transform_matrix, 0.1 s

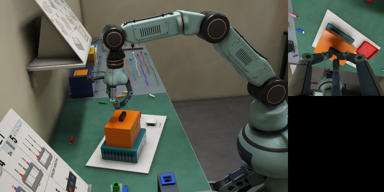R 569 60 1011, 0 0 -100, -31 -95 0, 11, tips 0 -18 142, 9 6 140, -9 6 140. Base. Camera 558 987 1469, -8 -90 -42, -99 11 -4
matrix: 0.950 -0.311 0.000 0.569 -0.311 -0.950 0.002 0.060 -0.001 -0.002 -1.000 1.011; gripper: 0.011; thumb: 0.000 -0.018 0.142; index: 0.009 0.006 0.140; middle: -0.009 0.006 0.140
base: 0.000 0.000 0.000

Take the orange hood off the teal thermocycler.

matrix: 0.943 -0.333 0.006 0.572 -0.333 -0.943 0.003 0.061 0.005 -0.004 -1.000 1.008; gripper: 0.043; thumb: 0.000 -0.029 0.146; index: 0.025 0.015 0.147; middle: -0.025 0.015 0.147
